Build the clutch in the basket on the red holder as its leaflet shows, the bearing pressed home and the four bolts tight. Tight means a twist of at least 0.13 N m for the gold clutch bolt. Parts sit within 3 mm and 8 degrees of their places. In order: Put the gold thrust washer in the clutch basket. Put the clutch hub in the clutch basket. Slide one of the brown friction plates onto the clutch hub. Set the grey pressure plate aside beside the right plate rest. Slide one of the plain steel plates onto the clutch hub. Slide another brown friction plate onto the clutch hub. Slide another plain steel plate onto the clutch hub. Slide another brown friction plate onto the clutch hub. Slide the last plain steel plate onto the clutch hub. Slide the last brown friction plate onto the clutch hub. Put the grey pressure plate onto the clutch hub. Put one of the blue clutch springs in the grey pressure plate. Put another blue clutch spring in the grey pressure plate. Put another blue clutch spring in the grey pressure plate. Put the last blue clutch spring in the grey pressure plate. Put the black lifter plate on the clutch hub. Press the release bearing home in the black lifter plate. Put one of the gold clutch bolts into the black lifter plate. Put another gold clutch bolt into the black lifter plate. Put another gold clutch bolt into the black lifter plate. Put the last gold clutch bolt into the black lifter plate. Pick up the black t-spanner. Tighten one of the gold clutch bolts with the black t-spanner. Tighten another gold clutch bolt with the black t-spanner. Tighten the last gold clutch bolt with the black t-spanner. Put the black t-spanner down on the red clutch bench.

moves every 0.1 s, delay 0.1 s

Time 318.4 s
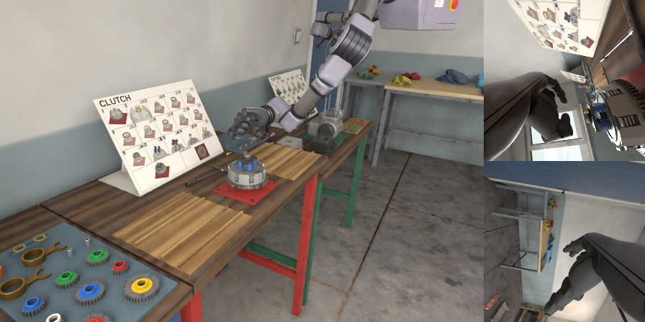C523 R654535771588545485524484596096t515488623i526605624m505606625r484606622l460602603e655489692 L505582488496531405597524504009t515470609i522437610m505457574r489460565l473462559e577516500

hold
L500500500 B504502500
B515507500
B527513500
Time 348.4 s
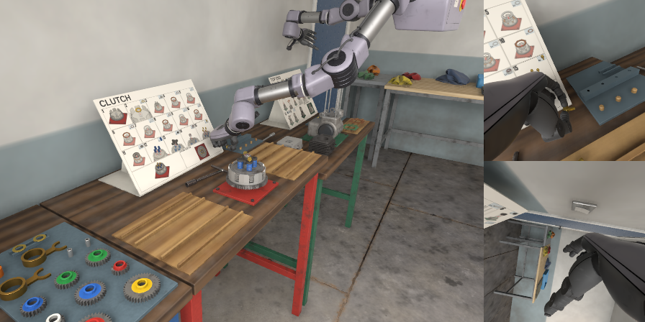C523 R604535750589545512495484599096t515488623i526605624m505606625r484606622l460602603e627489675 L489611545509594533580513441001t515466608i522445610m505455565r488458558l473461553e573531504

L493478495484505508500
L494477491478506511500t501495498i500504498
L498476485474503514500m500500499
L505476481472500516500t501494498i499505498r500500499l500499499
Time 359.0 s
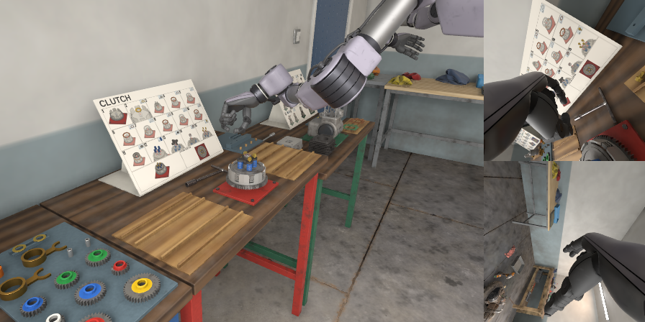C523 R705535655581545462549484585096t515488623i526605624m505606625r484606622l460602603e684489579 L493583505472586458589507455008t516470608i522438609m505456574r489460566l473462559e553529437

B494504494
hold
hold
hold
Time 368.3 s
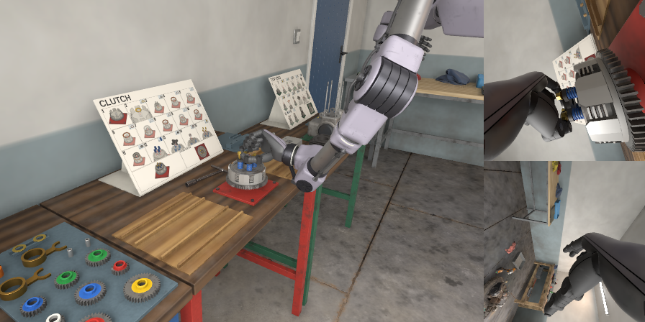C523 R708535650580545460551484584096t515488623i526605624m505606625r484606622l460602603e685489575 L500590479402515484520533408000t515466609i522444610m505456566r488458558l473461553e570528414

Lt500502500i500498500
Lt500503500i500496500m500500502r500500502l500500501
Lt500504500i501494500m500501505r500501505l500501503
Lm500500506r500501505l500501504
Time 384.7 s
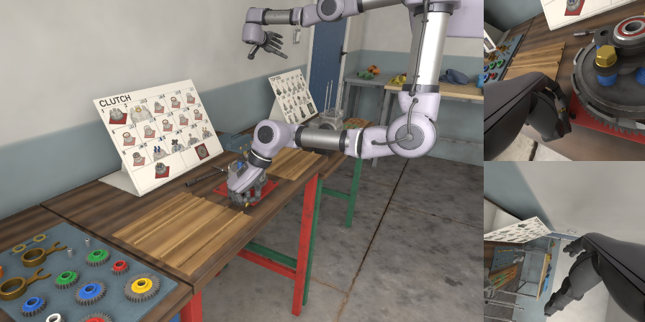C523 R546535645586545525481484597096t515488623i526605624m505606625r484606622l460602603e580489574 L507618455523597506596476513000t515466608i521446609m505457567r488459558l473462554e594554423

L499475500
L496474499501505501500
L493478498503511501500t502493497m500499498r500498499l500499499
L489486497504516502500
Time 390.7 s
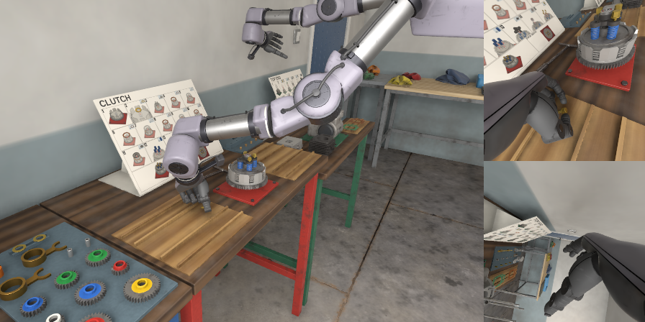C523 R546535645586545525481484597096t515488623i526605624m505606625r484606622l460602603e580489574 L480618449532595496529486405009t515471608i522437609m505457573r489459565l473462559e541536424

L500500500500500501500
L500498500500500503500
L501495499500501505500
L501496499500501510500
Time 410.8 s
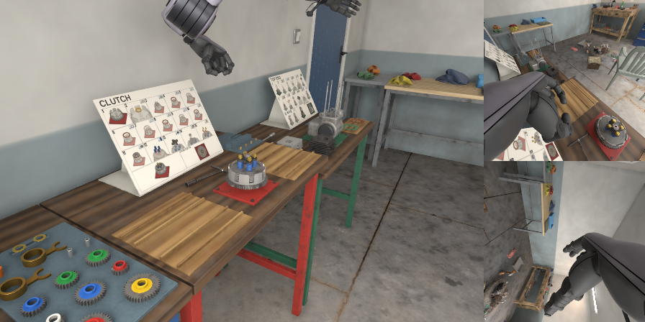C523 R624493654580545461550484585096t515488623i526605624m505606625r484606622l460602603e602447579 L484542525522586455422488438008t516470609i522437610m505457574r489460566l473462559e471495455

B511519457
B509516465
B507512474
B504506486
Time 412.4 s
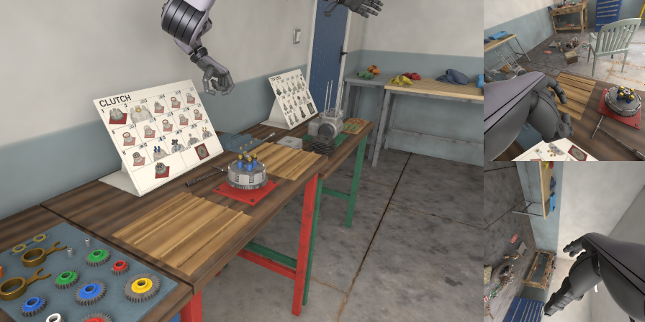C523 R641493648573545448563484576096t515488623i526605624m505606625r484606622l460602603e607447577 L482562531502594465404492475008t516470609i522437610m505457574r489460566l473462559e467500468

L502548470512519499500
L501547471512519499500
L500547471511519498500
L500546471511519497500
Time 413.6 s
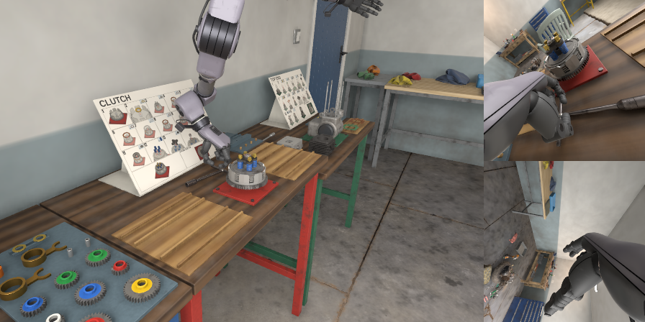C523 R641493648573545448563484576096t515488623i526605624m505606625r484606622l460602603e607447577 L482613505500600500405500532008t516470609i522437610m505457574r489460566l473462559e487508466

hold
L500507500
L500514500499500500500
L500515501
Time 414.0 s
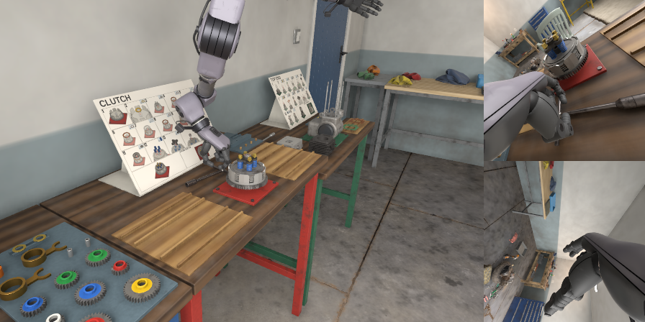C523 R641493648573545448563484576096t515488623i526605624m505606625r484606622l460602603e607447577 L482615505500600500405500532008t516470609i522437610m505457574r489460566l473462559e487509467

L500512501
L500508500
L500505500
hold
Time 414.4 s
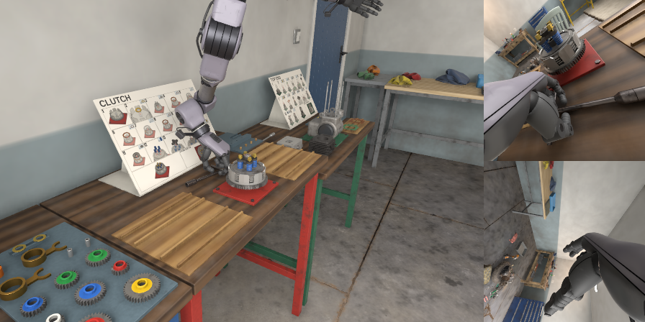C523 R641493648573545448563484576096t515488623i526605624m505606625r484606622l460602603e607447577 L482620505500600499405500532008t516470609i522437610m505457574r489460566l473462559e488510474

hold
Lt500498500i500502500
Lt500495500i500505500
hold
Li500505500
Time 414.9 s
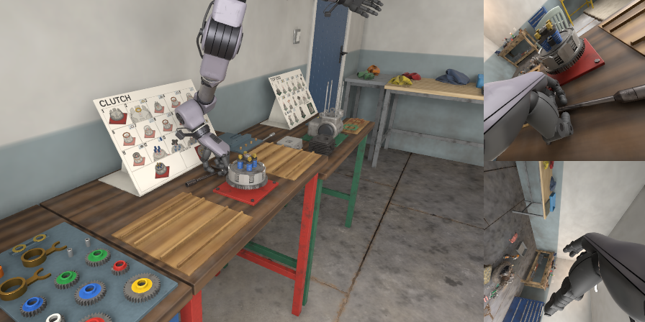C523 R641493648573545448563484576096t515488623i526605624m505606625r484606622l460602603e607447577 L482620505500600499405500532005t516468609i522439610m505457574r489460566l473462559e488510475

Lt500497500i500505500
Li500505500
Lt500497500i500499500
Lt500499498i500502498
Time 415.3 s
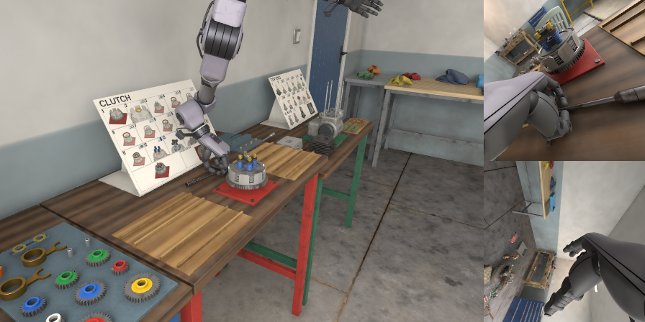C523 R641493648573545448563484576096t515488623i526605624m505606625r484606622l460602603e607447577 L482620505500600499405500532000t516464609i522445610m505457574r489460566l473462559e489510475

Lt501497497i500504497m500500498r500500498l500500498
Li500506497m500500497r500500497
Lt501496499m500500497l500500497
Lm500500497r500500497
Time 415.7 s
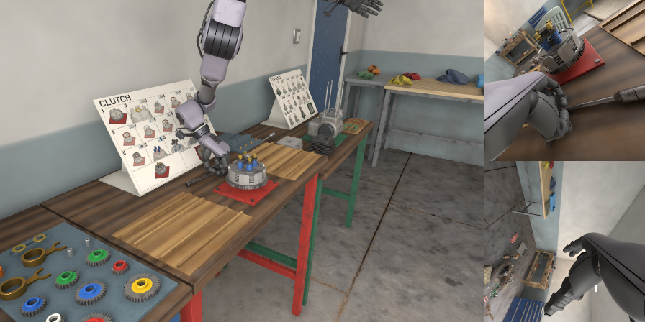C523 R641493648573545448563484576096t515488623i526605624m505606625r484606622l460602603e607447577 L482620505500600499405500532000t516464608i522445609m505457572r489460564l473462558e488510475

Lm500500497r500500497l500500498
Li500505498m500500497l500500498
Lm500500497r500499497l500500498
hold
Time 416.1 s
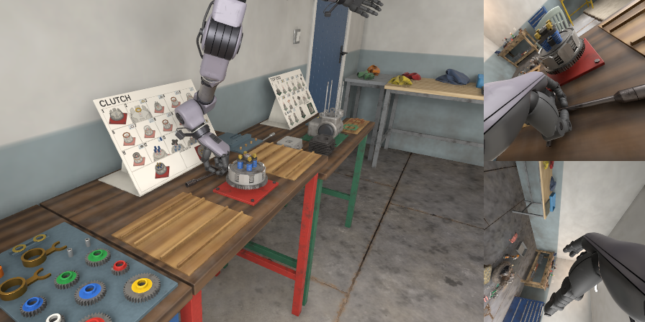C523 R641493648573545448563484576096t515488623i526605624m505606625r484606622l460602603e607447577 L482620505500600499405500532000t516464608i522446609m505457568r489460560l473462555e488510475

Lm500500497r500499497l500499498
L500497499t501493497i500507496r500499498
L499490499t501490495i499510494m500499498l500499498
L498485499m500499498r500499499
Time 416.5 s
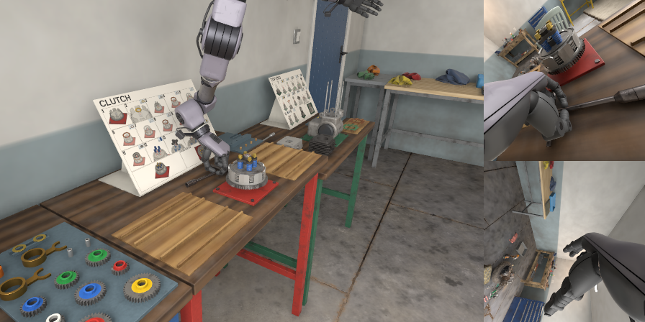C523 R641493648573545448563484576096t515488623i526605624m505606625r484606622l460602603e607447577 L482619505500600499405500532000t516463608i521446610m505457565r488458557l473461553e488510474

L498484499t502489495i499511493l500499499
L498481498m500499499
L497479496l500499499
L496475496
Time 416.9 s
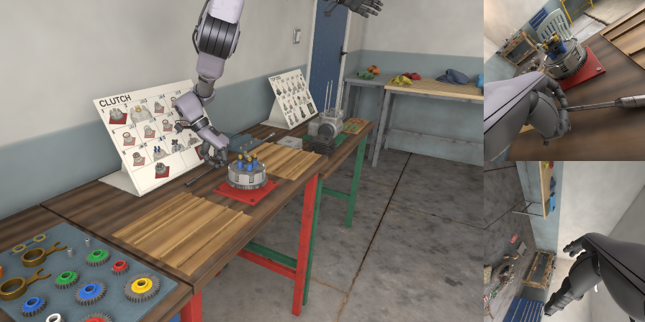C523 R641493648573545448563484576096t515488623i526605624m505606625r484606622l460602603e607447577 L481612504500600500405500532000t515463608i521447610m505455563r488457556l472460551e486508466

L498472497
L498471499
L499474500
L500481500
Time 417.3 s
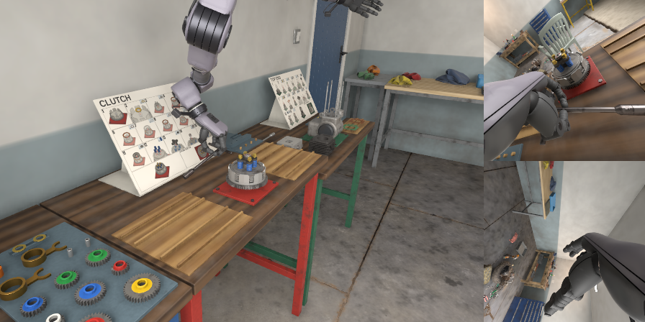C523 R641493648573545448563484576096t515488623i526605624m505606625r484606622l460602603e607447577 L480600503500600500405500532000t514463608i521447610m505455563r488457556l472460551e481504456

L500491499
hold
hold
L500486500
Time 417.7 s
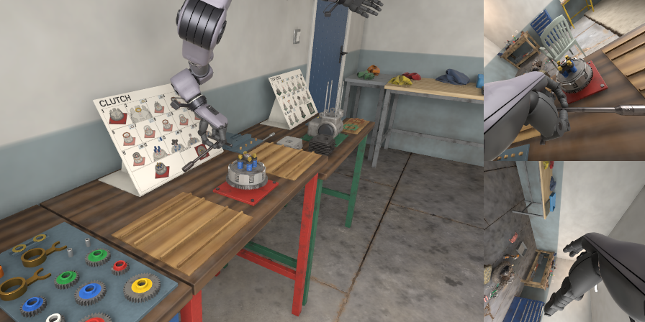C523 R641493648573545448563484576096t515488623i526605624m505606625r484606622l460602603e607447577 L480595503500600500405500532000t514463608i521447610m505455563r488457556l472460551e479502453

L500471500
L498457500
L499452500
L500457500
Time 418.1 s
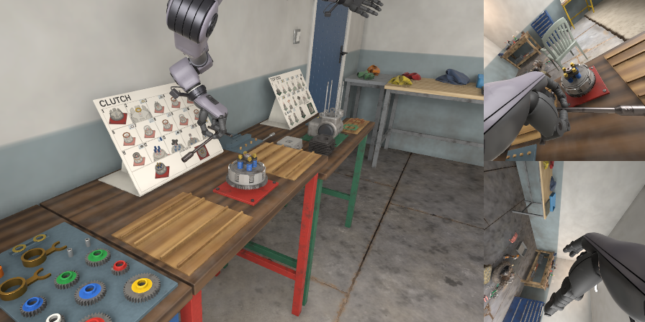C523 R641493648573545448563484576096t515488623i526605624m505606625r484606622l460602603e607447577 L480585503500600500405500532000t514463608i521447610m505455563r488457556l472460551e472496447

L501469500
L501483500
L500494500
hold
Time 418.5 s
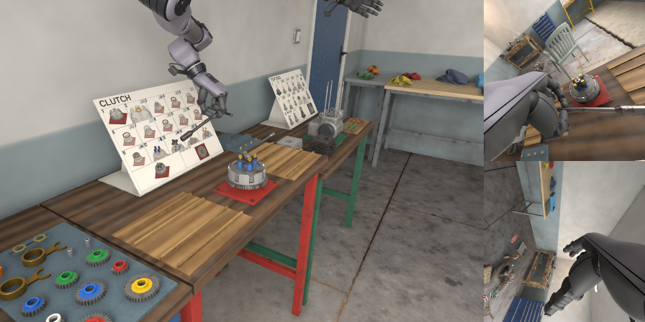C523 R641493648573545448563484576096t515488623i526605624m505606625r484606622l460602603e607447577 L480570503500600500405500533000t514463608i521447610m505455563r488457556l472460551e461486443

hold
Lt505489494 B500499500
B500494502
B501483506
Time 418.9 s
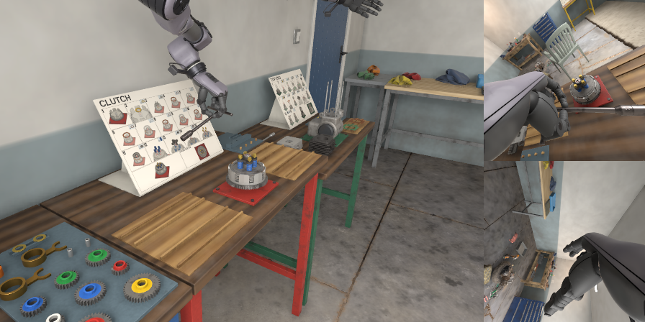C523 R641493648573545448563484576096t515488623i526605624m505606625r484606622l460602603e607447577 L480570503500600500405500532000t514463608i521447610m505455563r488457556l472460551e461486443

B501471509
B502460512
B502450516
B503442518
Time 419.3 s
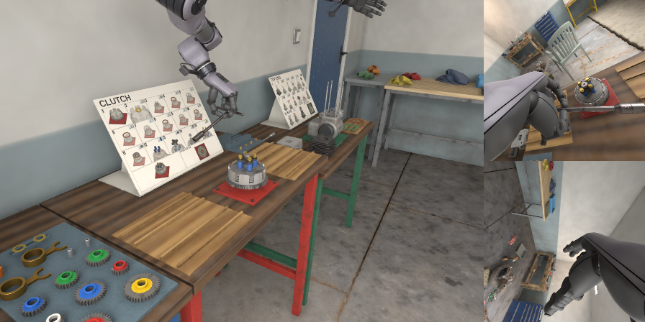C523 R648493651574545450561484577096t515488623i526605624m505606625r484606622l460602603e616447580 L490570502500600500405500530000t514463608i521447610m505455563r488457556l472460551e473486443

B503436520
B504434521
L500500500 B504436520
B503437520
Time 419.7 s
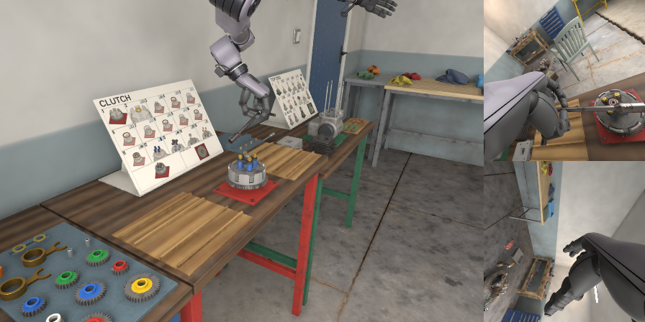C523 R664493660577545455557483581096t515488623i526605624m505606625r484606622l460602603e636447587 L516570503500600500403500524000t514463608i521447610m505455563r488457556l472460551e501486442

B503442518
B503448516
B502456514
B501467511
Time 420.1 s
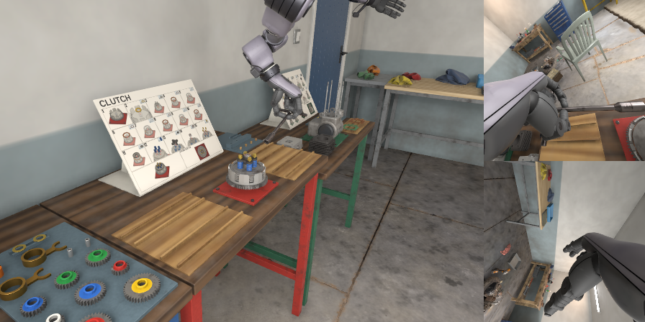C523 R679493670580545459552484584096t515488623i526605624m505606625r484606622l460602603e655447595 L539571504500600500402500519000t514463608i521447610m505455563r488457556l472460551e529486442

B501479507
B500492503
hold
hold
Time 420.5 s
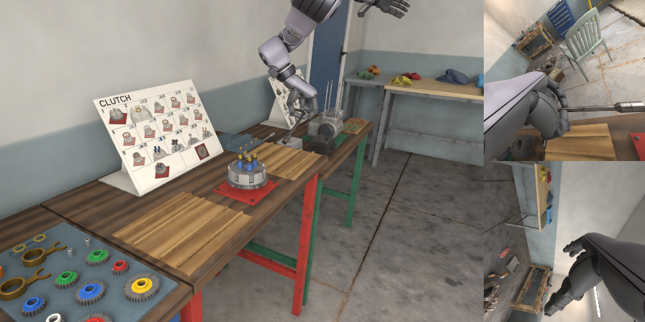C523 R685493674580545461550483585096t515488623i526605624m505606625r484606622l460602603e662447599 L549571505500600500401500517000t514463608i521447610m505455563r488457556l472460551e540486443

hold
hold
hold
L500503501500495506500
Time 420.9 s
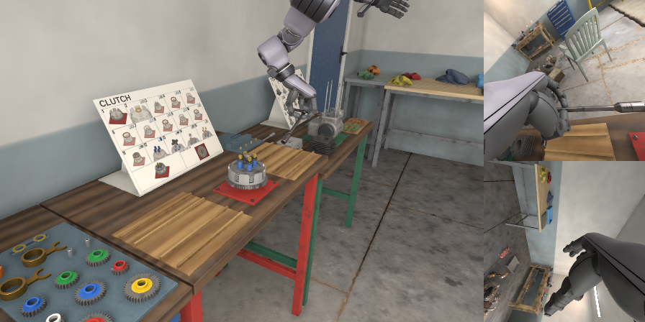C523 R684493674580545461550484585096t515488623i526605624m505606625r484606622l460602603e662447598 L549571505500600500401500517000t514463608i521447610m505455563r488457556l472460551e539486443

L499507502500490513500
L496508501501484519500
L490506500503480522500
L485502500505477524500
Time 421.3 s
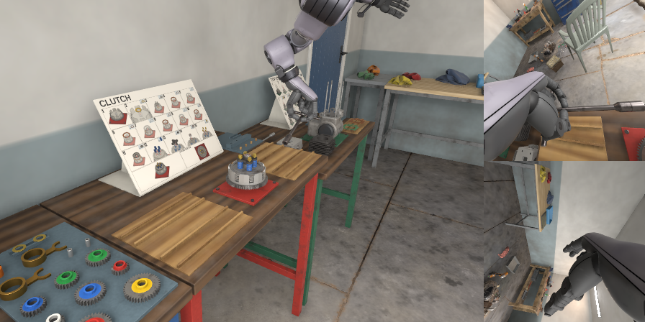C523 R684493674580545461550484585096t515488623i526605624m505606625r484606622l460602603e662447598 L547573505484599499401484503000t514463608i521447610m505455563r488457556l472460551e546487439

L482498501507476523500
L479493502509476523500
L477490501509476523500
L477486500510476523500
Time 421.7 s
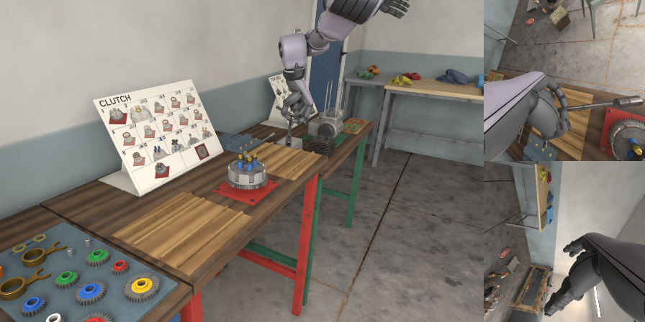C523 R684493674580545461550484585096t515488623i526605624m505606625r484606622l460602603e662447598 L538572505454588496417455468000t515463608i521447610m505455563r488457556l472460551e557486431

L477483498511477522500
L476482496512476523500
L476482495512476523500
L478484493512476523500
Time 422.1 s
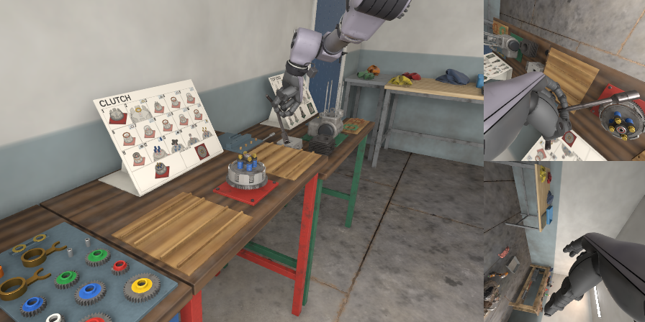C523 R684493674580545461550484585096t515488623i526605624m505606625r484606622l460602603e662447598 L527565504431571487452441435000t516463608i521446610m505455563r488457556l472460551e568485427

L479487491511476522500
L480491490510477522500
L479492490510478523500
L479493489511478525500
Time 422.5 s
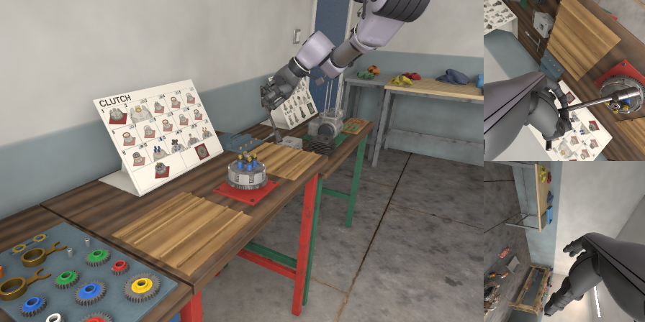C523 R684493674580545461550484585096t515488623i526605624m505606625r484606622l460602603e662447598 L517559500419550469497445416000t516463608i521446610m505455563r488457556l472460551e575486427

L478493489512479525500
L480492492512482524500
L483491494511486523500
L489496496508490517500
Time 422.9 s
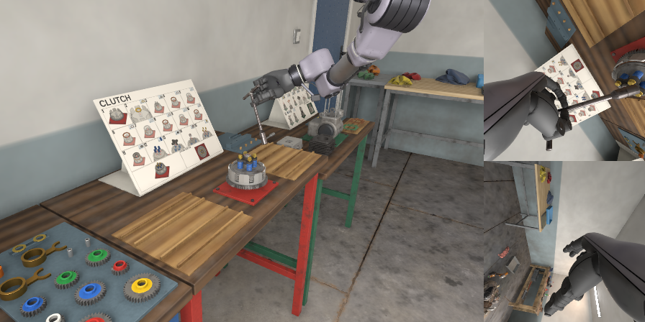C523 R684493674580545461550484585096t515488623i526605624m505606625r484606622l460602603e662447598 L508555495418528451540467414000t516463608i521446610m505455563r488457556l472460551e576491432

L493502497505494511500
L497509499502497505500
L499512500
L500508500500500500500
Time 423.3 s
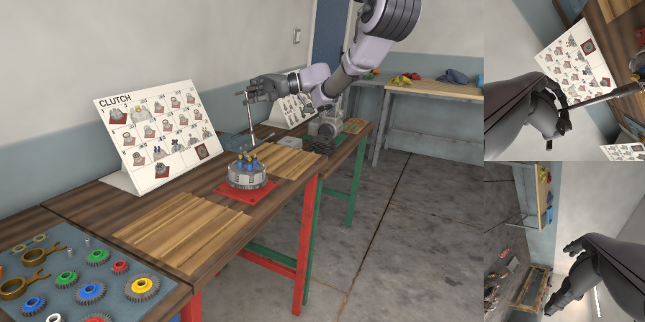C523 R684493674580545461550484585096t515488623i526605624m505606625r484606622l460602603e662447598 L504555493419518444553483417000t516463608i521447610m505455563r488457556l472460551e575495437

hold
hold
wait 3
Lt503489495i499511492
L499499500
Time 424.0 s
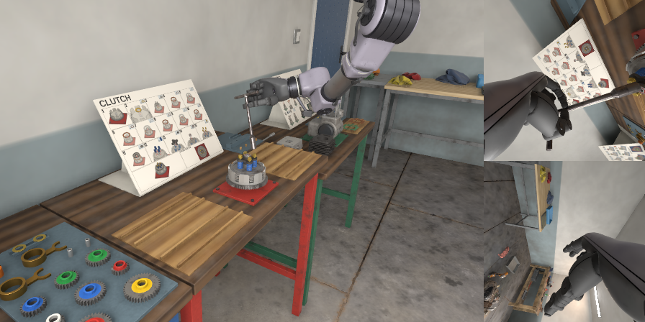C523 R684493674580545461550484585096t515488623i526605624m505606625r484606622l460602603e662447598 L504558493419518444553483417000t516463608i521447610m505455563r488457556l472460551e576496438

hold
hold
hold
L500502500499504498500
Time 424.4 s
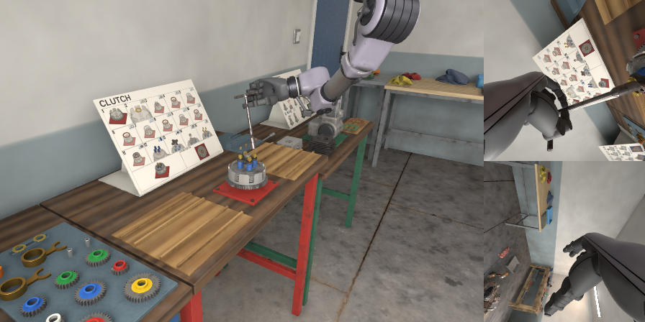C523 R684493674580545461550484585096t515488623i526605624m505606625r484606622l460602603e662447598 L504557493419518444553483417000t517463608i521447610m505455563r488457556l472460551e575496438

L499504499499507497500
L499505498499509496500
L500505499498508496500
L500503499499505498500
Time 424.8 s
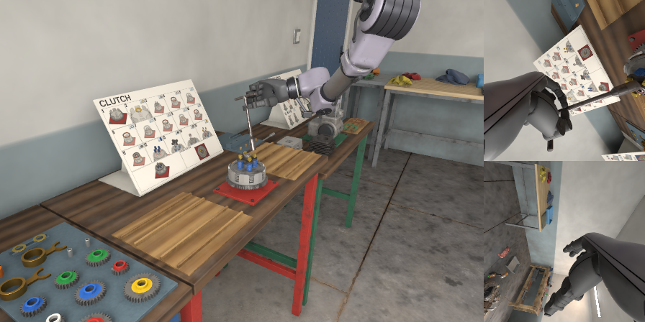C523 R684493674580545461550484585096t515488623i526605624m505606625r484606622l460602603e662447598 L504559493415520451545480413000t517463608i521447610m505455563r488457556l472460551e574494435

hold
hold
hold
L500501501499501499500
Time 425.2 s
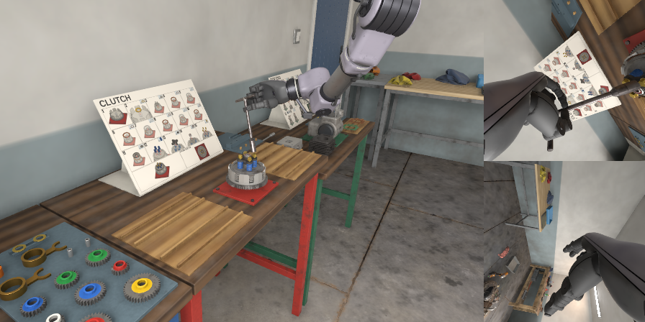C523 R684493674580545461550484585096t515488623i526605624m505606625r484606622l460602603e662447598 L504560493413521455541479411000t517463608i521447610m505455563r488457556l472460551e573492434

L500502501499502498500
L501502500
L501501499
L501501499t501490495
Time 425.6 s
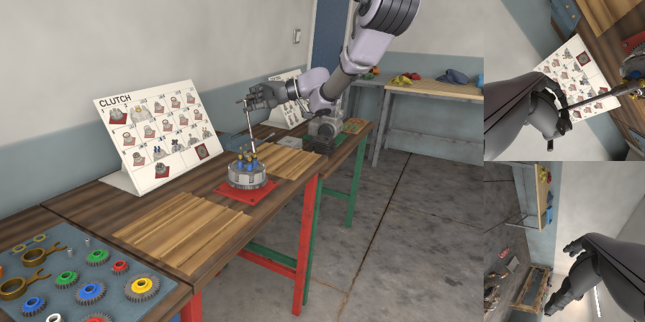C523 R684493674580545461550484585096t515488623i526605624m505606625r484606622l460602603e662447598 L504561493413522456539477411000t517463608i521447610m505455563r488457556l472460551e573492433

L500500498
L501500498
L501500498
L502499496501500501500
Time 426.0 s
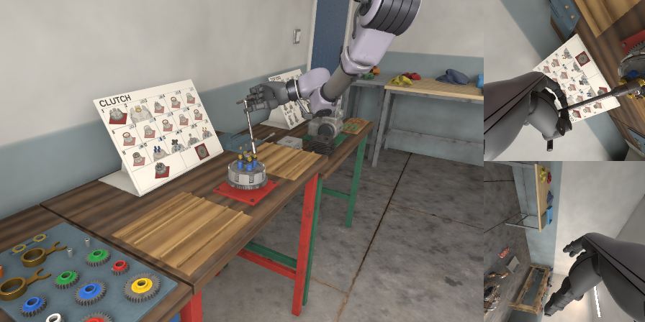C523 R684493674580545461550484585096t515488623i526605624m505606625r484606622l460602603e662447598 L504561493413522456539477411000t516463608i521447610m505455563r488457556l472460551e573492433

L503499494503500502500
L504498492506500503500
L505498491508500504500
L506498489509500505500
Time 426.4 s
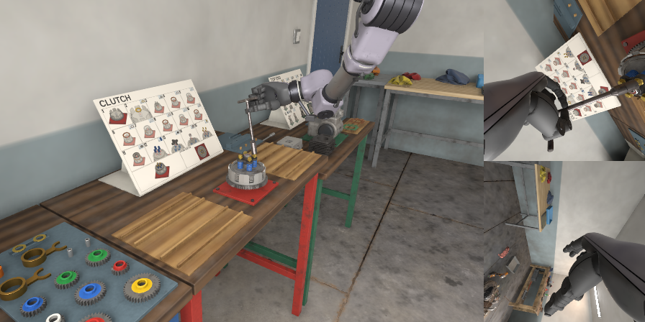C523 R684493674580545461550484585096t515488623i526605624m505606625r484606622l460602603e662447598 L506560491412522457540483410000t516463608i521447610m505455563r488457556l472460551e573491432

L507498489510500506500
L507498488510500506500
L506498488510500506500
L505499489510500505500
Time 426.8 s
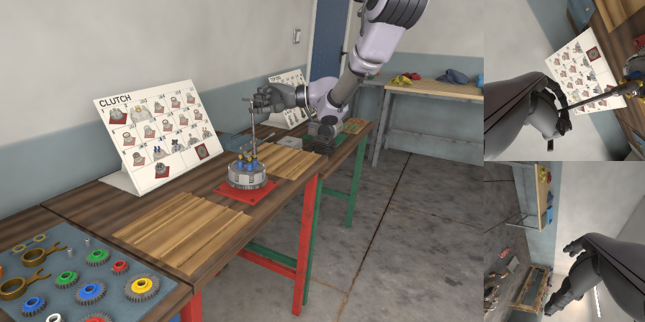C523 R684493674580545461550484585096t515488623i526605624m505606625r484606622l460602603e662447598 L508560486411521460540500409000t516463608i521447610m505455563r488457556l472460551e575489430

L505500491508500504500
L503500494505500503500
L502500496503500502500
hold
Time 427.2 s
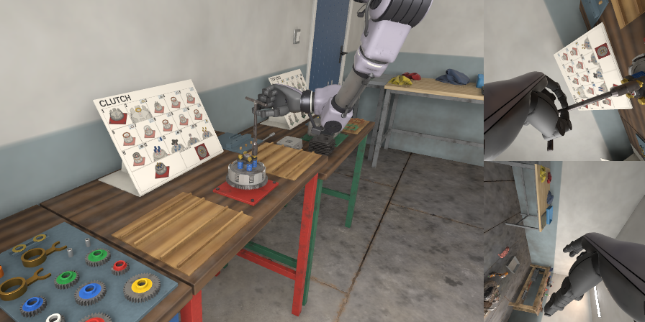C523 R684493674580545461550484585096t515488623i526605624m505606625r484606622l460602603e662447598 L510559482409519463540513409000t516463608i521447610m505455563r488457556l472460551e576489429

hold
hold
L500501500
L500502500500500500500t501492497i499509494
L500502500t500497499i500503498
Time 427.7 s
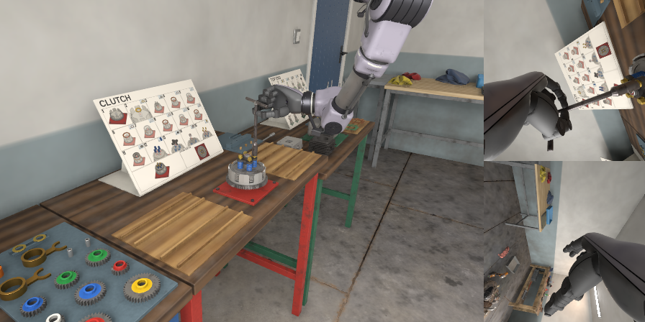C523 R684493674580545461550484585096t515488623i526605624m505606625r484606622l460602603e662447598 L510560482409519463540515409000t516463608i521447610m505455563r488457556l472460551e576489429

Lt500501500i500499500
L500500500
Lt500501500i500499500
Lt500501500i500499500
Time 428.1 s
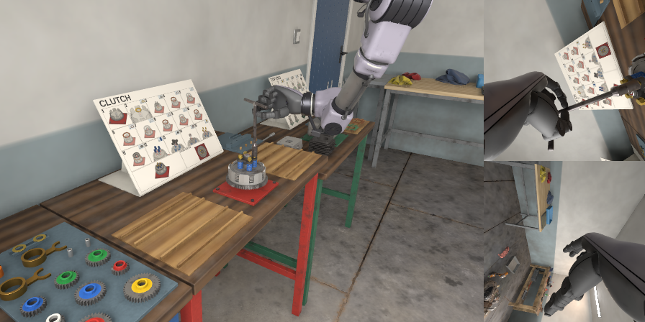C523 R684493674580545461550484585096t515488623i526605624m505606625r484606622l460602603e662447598 L510560482409519463540515409000t516464609i522445610m505455563r488457556l472460551e576489430

Lt500503500i500497500
Lt500506500i501492500m500501503r500501503l500501502
Lm500501506r500502506l500501504
Lt499502500r500502507l500501504
Li500499500m500500506r500501505l500501505
